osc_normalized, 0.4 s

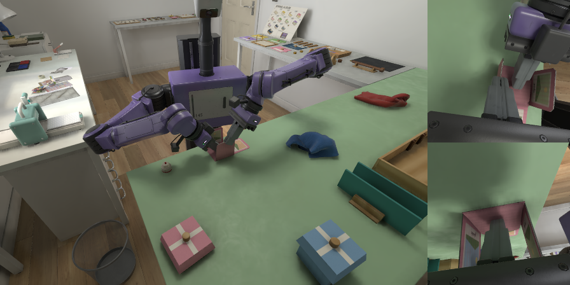R 399 -47 24, -14 63 -76, -98 -22 0, 0. L 437 -15 77, 8 -52 -85, -97 -22 5, 0. Base. Camera 984 -209 519, -76 20 -61, 25 97 -1

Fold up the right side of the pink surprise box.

[0.041, -0.201, 0.157, 0.000, 0.000, 0.000, 1.00, 0.000, 0.000, 0.000, 0.000, 0.000, 0.000, 1.00, 0.000, 0.000, 0.000]
